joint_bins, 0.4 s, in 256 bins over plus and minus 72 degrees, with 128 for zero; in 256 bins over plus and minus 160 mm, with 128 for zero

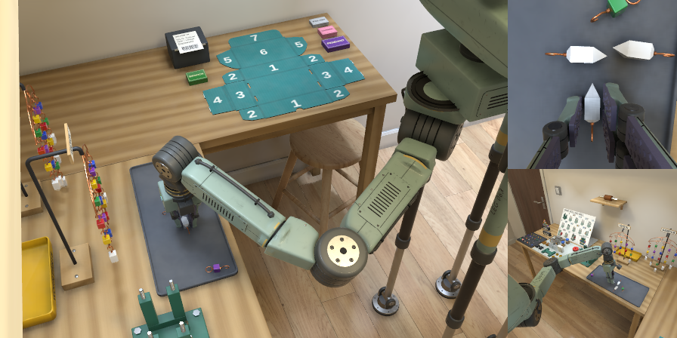R joints -39 78 72 95 -86 -98 -148, 764 -108 29, 2 -21 -98, -100 -6 0, 19. Torso joints 590. Base. Camera 813 715 983, -19 -68 -71, -95 30 -4

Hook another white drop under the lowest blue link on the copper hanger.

128 128 128 128 128 128 128 20 128 128 128 128
